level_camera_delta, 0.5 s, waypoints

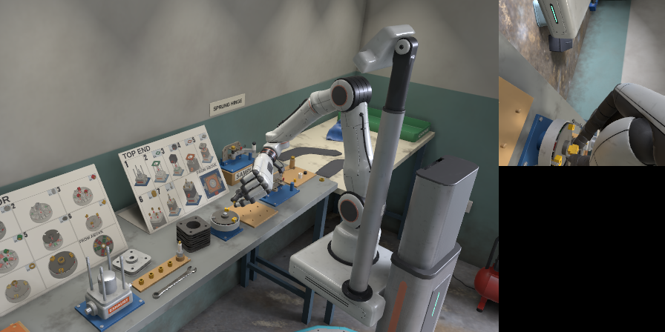R -5 771 1325, -77 58 -26, 32 0 -95, 1, tips 21 50 176, 22 82 178, 9 62 93, -14 58 82, -31 58 74. Base. Camera 875, 2 43 90, 100 -5 0

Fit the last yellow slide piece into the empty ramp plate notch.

R431495448494486499499t501510497i501492497m500502496r499503497l500501499 B500500500
